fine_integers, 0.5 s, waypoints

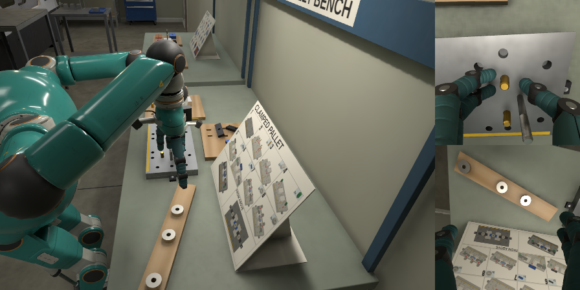R 361 -409 260, 0 0 -100, 0 100 0, 126, tips 0 -75 146, 12 74 147, -12 74 147. L 465 -94 49, 0 0 -100, -33 -94 0, 29, tips 0 24 146, 12 -22 147, -12 -23 146. Base. Camera 235 -921 663, 35 75 -56, 92 -40 3
36123,-40858,26003,10,31386,-18,12610,0,-7490,14558,1152,7367,14672,-1152,7367,14672,46488,-9401,4864,-30933,5253,-8,2902,0,2368,14552,1152,-2237,14677,-1152,-2251,14637,0,0,0

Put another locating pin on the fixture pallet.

36122,-40858,26006,11,31385,-17,12610,0,-7487,14560,1151,7360,14675,-1151,7360,14675,46752,-7329,10164,-31221,3150,-10,2931,0,2387,14549,1151,-2263,14672,-1151,-2239,14635,0,0,0
